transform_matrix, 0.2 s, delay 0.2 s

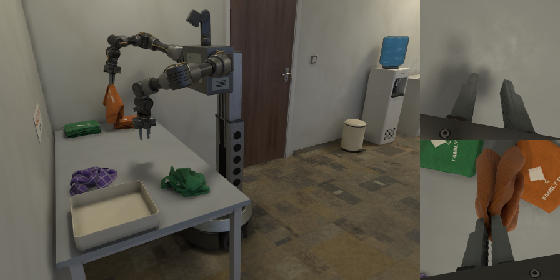R 566 -492 1133, 19 1 -98, -86 -49 -17, 6. L 523 181 931, 1 -26 -97, -100 -2 -1, 28. Base. Camera 840 1627 1454, -41 -84 -36, -89 45 -2
right matrix: 0.478 -0.858 0.191 0.566 -0.874 -0.486 0.006 -0.492 0.088 -0.170 -0.982 1.133; gripper: 0.006
left matrix: 0.015 -1.000 0.013 0.523 -0.966 -0.018 -0.260 0.181 0.260 -0.009 -0.966 0.931; gripper: 0.028
base: 0.000 0.000 0.000

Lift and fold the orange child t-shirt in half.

right matrix: 0.459 -0.864 0.208 0.583 -0.884 -0.468 0.005 -0.481 0.093 -0.186 -0.978 1.150; gripper: 0.008
left matrix: 0.015 -1.000 0.013 0.523 -0.965 -0.018 -0.260 0.181 0.260 -0.009 -0.966 0.932
